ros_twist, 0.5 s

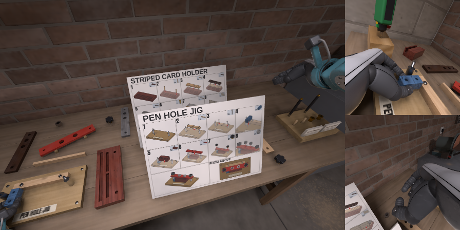R 561 -331 1173, 54 45 -71, 64 -77 0, 7, tips 17 31 107, 18 63 108, 6 43 74. L 277 510 902, 84 20 -51, 23 -97 -1, 9, tips 15 -30 124, 15 -64 125, 7 -45 62. Base. Head 0 45. Camera 126 0 1441, 71 0 -70, 0 -100 0

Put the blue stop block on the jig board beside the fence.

right_twist: {linear: {x: 0.000, y: 0.000, z: 0.000}, angular: {x: 0.00, y: 0.00, z: 0.00}}
right_gripper: {position: 0.007}
right_thumb: {thumb_x: 0.000, thumb_y: 0.000, thumb_z: 0.000}
right_index: {index_x: 0.000, index_y: 0.000, index_z: 0.000}
right_middle: {middle_x: 0.000, middle_y: 0.000, middle_z: 0.000}
left_twist: {linear: {x: 0.000, y: 0.000, z: -0.016}, angular: {x: 0.00, y: 0.00, z: 0.00}}
left_gripper: {position: 0.000}
left_thumb: {thumb_x: -0.002, thumb_y: 0.023, thumb_z: 0.006}
left_index: {index_x: -0.002, index_y: -0.020, index_z: 0.006}
left_middle: {middle_x: 0.000, middle_y: 0.000, middle_z: 0.000}
cmd_vel: {linear: {x: 0.000, y: 0.000}, angular: {z: 0.000}}
head: {pan: 0.00, tilt: 0.00}
